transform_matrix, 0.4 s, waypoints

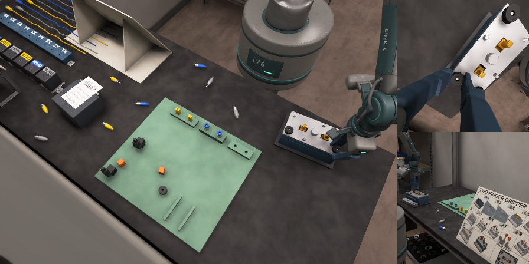R 435 345 83, -12 -6 -99, -89 -44 13, 23. Base. Camera 948 195 810, -41 -27 -87, -53 85 -1
matrix: 0.447 -0.887 -0.117 0.435 -0.895 -0.443 -0.056 0.345 -0.002 0.130 -0.992 0.083; gripper: 0.023
base: 0.000 0.000 0.000

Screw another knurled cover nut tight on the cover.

matrix: -0.467 -0.876 -0.123 0.435 -0.884 0.462 0.067 0.354 -0.002 0.140 -0.990 0.084; gripper: 0.000
base: 0.001 0.000 0.000
